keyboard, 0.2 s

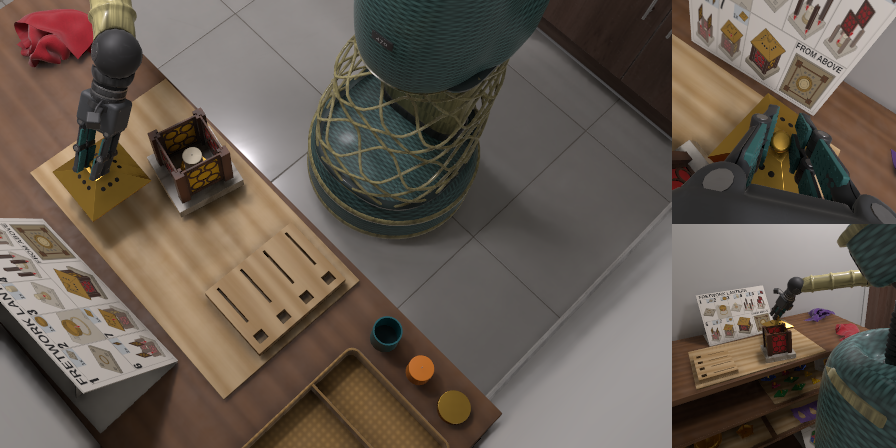R -391 1349 668, -29 76 -58, -89 0 45, 24. Camera 1506, 5 92 38, 100 -6 0

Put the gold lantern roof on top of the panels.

> d17 r40 w5 e2 x10
